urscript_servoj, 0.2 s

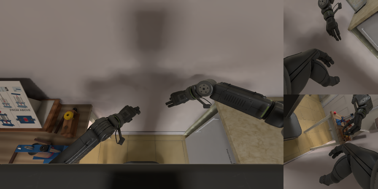R joints 46 57 -75 102 90 -45 -85, 452 -183 192, 37 3 -93, -31 95 -10, 60, tips 13 3 104, 20 75 106, 5 76 105, -9 34 55, -18 33 50. L joints -8 31 -38 123 11 -38 2, 375 38 192, 32 -19 -93, -63 69 -36, 36, tips 13 -15 105, 20 -63 106, 5 -64 105, -8 -34 55, -18 -33 50. Torso joints 933. Base. Head 0 57. Camera 124 -2 790, 54 0 -84, 0 -100 0
servoj([0.8098, 0.9939, -1.3041, 1.7760, 1.5777, -0.7886, -1.4881]) # right
rq_move(65) # right
set_thumb([0.013, 0.003, 0.104]) # right
set_index([0.020, 0.075, 0.106]) # right
set_middle([0.005, 0.076, 0.105]) # right
set_ring([-0.009, 0.034, 0.055]) # right
set_little([-0.018, 0.033, 0.050]) # right
servoj([-0.1316, 0.5492, -0.6694, 2.1430, 0.1991, -0.6603, 0.0310]) # left
rq_move(142) # left
set_thumb([0.013, -0.015, 0.105]) # left
set_index([0.020, -0.063, 0.106]) # left
set_middle([0.005, -0.064, 0.105]) # left
set_ring([-0.008, -0.034, 0.055]) # left
set_little([-0.018, -0.033, 0.050]) # left
set_torso([0.933])
set_base([0.000, 0.000, 0.0000])
set_head([0.0007, 0.9990])

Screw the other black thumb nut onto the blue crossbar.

servoj([0.8096, 0.9958, -1.3046, 1.7800, 1.5746, -0.7873, -1.4845]) # right
set_thumb([0.013, 0.003, 0.105]) # right
set_middle([0.005, 0.077, 0.105]) # right
set_ring([-0.009, 0.034, 0.054]) # right
servoj([-0.1759, 0.6047, -0.5574, 2.1523, 0.2494, -0.6537, 0.1120]) # left
set_index([0.020, -0.064, 0.106]) # left
set_ring([-0.008, -0.033, 0.055]) # left
set_little([-0.017, -0.033, 0.050]) # left
